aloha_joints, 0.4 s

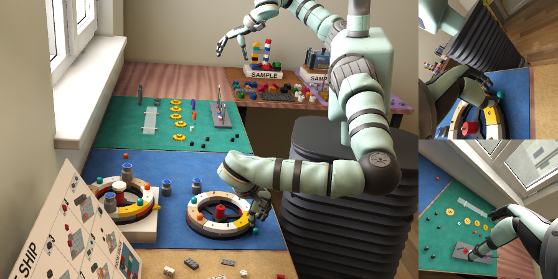R joints 110 65 -75 130 -138 102 -121, 447 -107 1056, 0 0 -100, 100 0 0, 81, tips 13 -10 103, 18 89 104, 3 90 105. L joints -20 66 17 105 144 -122 -72, 228 457 797, 0 0 -100, 43 90 0, 25, tips 13 -20 104, 18 -58 105, 3 -58 105. Torso joints 210. Base. Camera 162 1348 1428, 21 -88 -43, -96 -26 8
[-0.347, 1.152, 0.304, 1.835, 2.512, -2.127, -1.253, 0.31, 0.013, -0.020, 0.104, 0.018, -0.058, 0.105, 0.003, -0.058, 0.105, 1.912, 1.143, -1.314, 2.265, -2.410, 1.787, -2.116, 1.00, 0.013, -0.010, 0.103, 0.018, 0.089, 0.104, 0.003, 0.090, 0.105, 0.210, 0.000, 0.000, 0.000]

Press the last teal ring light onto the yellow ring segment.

[-0.328, 1.130, 0.279, 1.817, 2.481, -2.125, -1.266, 0.30, 0.013, -0.021, 0.104, 0.018, -0.057, 0.105, 0.003, -0.058, 0.105, 1.912, 1.142, -1.314, 2.265, -2.410, 1.787, -2.116, 1.00, 0.013, -0.010, 0.103, 0.018, 0.089, 0.104, 0.003, 0.090, 0.105, 0.210, 0.000, 0.000, 0.000]
